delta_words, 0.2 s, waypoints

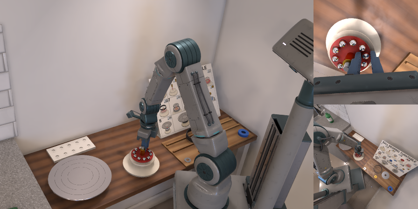R 50 984 1172, 0 100 1, 35 -1 94, 21. Base. Camera 1060, 6 54 84, 99 -10 0

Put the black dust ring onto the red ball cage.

R up 17 B500500500
